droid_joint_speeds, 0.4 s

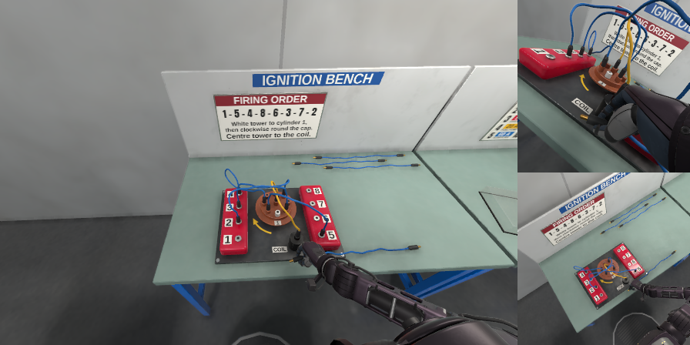R joints -16 53 -31 111 -10 -28 77, 355 -211 889, 18 26 -95, 98 -4 18, 5, tips 12 26 104, 13 49 106, 6 38 53, -9 36 47, -18 35 43. Torso joints 847. Base. Camera 128 -21 1569, 68 -15 -71, -22 -98 0

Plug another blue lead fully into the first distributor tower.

[0.42, -0.31, -0.34, 0.19, -0.18, -0.94, -0.62, 1.00, 0.000, 0.000, 0.000, 0.000, 0.000, 0.000, 0.000, 0.000, 0.000, 0.000, 0.000, 0.000, 0.000, 0.000, 0.000, 0.000, 0.000, 0.000, 0.000]
